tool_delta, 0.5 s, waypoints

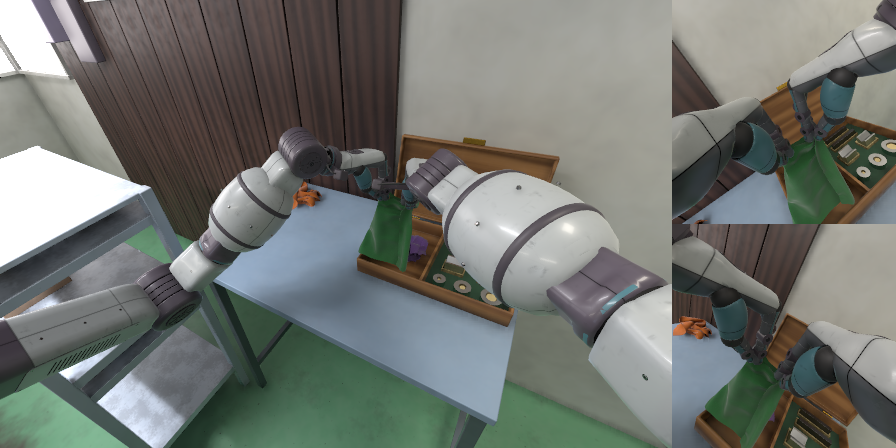R 145 440 639, -7 93 36, 27 -33 91, 0, tips 17 54 152, 31 63 155, 6 70 152. L 83 438 677, 36 93 10, -69 33 -64, 0, tips 17 -55 151, 31 -59 154, 6 -72 152. Base. Camera 1554, -5 61 79, 100 8 0

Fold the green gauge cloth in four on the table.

R498504486499500500500t509532484i497474488m500496499 L506493488502500500500t508472487i498522489m500507497 B500500500
